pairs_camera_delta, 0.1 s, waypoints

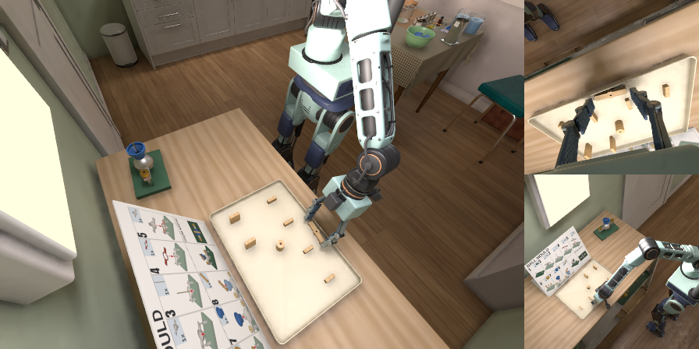R 162 156 704, -29 66 69, 41 74 -53, 80. Base. Camera 695, 3 -59 -80

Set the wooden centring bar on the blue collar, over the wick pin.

position x=-3 y=+8 z=+9 rotation rx=-0.5 ry=-0.7 rz=-0.4 | base forward=+0 left=+0 turn_left=+0.0
